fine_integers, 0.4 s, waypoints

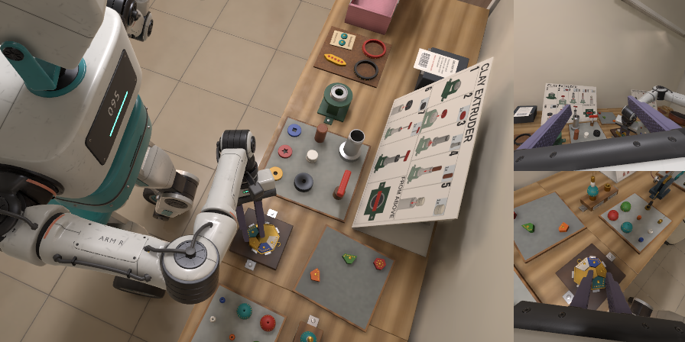R 425 -93 39, 22 -45 -87, -90 -44 0, 28. L 266 321 391, 81 -58 -7, -53 -78 33, 128. Base. Camera 481 -360 1011, -7 40 -91, 98 19 1
42503,-9331,3918,23696,-14759,6340,2803,26588,32063,39094,19075,-2771,15948,12800,0,0,0

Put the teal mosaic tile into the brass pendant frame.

42538,-9321,3919,23616,-14860,6325,4303,26587,32063,39096,19075,-2772,15949,12800,0,2,0
